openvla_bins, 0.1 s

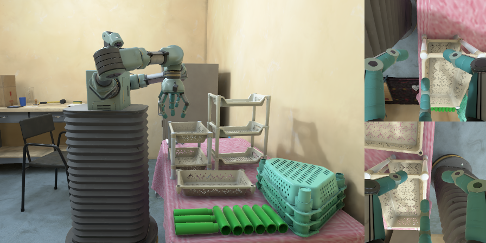R -37 -31 1091, 0 98 18, -92 -7 38, 65, tips 0 -42 147, 35 20 147, -35 19 147. L -67 -88 1414, -1 98 18, 80 -10 59, 66, tips 0 42 147, 35 -20 147, -35 -20 147. Base. Camera 459, 1 -98 -17

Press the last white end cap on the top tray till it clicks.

128 126 126 128 128 128 128 128 128 128 128 128 128 128 128 128 128 125 130 128 128 128 126 128 128 128 128 128 128 128 128 128 128 128 128
